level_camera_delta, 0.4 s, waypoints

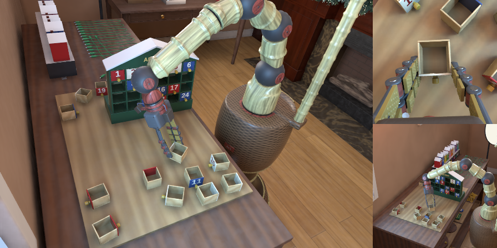R 25 700 680, 38 92 -9, -43 9 -90, 49. Camera 778, 7 65 76, 99 -11 0

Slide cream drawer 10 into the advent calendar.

R498470530534566511494
